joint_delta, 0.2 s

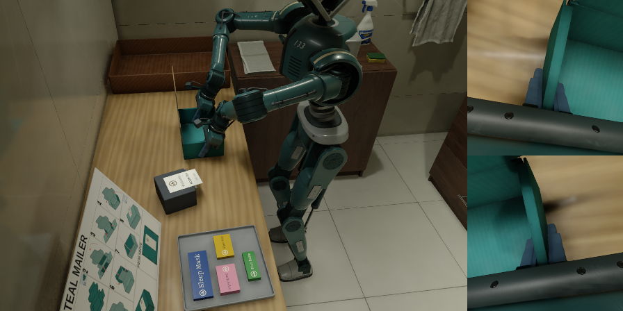R joints 83 33 -114 106 -135 61 -91, 487 -118 23, 45 3 -89, 5 -100 0, 10. L joints 93 25 -127 109 -133 59 -73, 471 111 26, 47 3 -88, 6 -100 0, 9. Torso joints 485. Base. Camera 505 1235 986, -10 -75 -66, -99 13 1

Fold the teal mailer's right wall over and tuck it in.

R502507501505493497498516 L500498501500497506506517 B500500500
